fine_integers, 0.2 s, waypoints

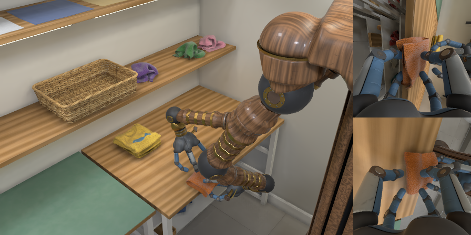R 611 -25 67, -37 -8 -93, -79 55 27, 66, tips 0 -43 179, 42 0 179, 0 43 179, -42 0 179. L 506 -33 13, 89 19 -42, 15 75 64, 70, tips 0 44 179, 45 0 179, 0 -45 179, -45 0 179. Base. Camera -233 933 1196, 59 -59 -55, -72 -69 -3
61144,-2477,6687,13238,-24309,-1570,6577,0,-4278,17859,4249,-11,17886,-31,4260,17890,-4220,48,17895,50616,-3301,1264,5902,19811,6270,6951,0,4427,17852,4488,-1,17874,-8,-4483,17882,-4475,4,17868,0,0,0

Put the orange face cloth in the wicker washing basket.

61137,-2470,6528,13233,-24307,-1573,6502,0,-4251,17858,4105,-11,17883,-31,4116,17888,-4076,48,17892,50621,-3308,1265,5906,19812,6274,6954,0,4436,17851,4499,1,17870,-10,-4483,17875,-4486,4,17862,-5,2,1
